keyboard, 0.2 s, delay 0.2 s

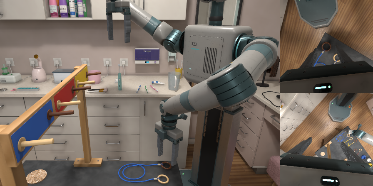R -102 100 1005, 0 100 0, 64 0 -77, 128. L 127 617 777, 0 100 0, 62 0 -79, 76. Camera 1447, 0 35 94, 100 0 0

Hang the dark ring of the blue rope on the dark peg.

L> f10
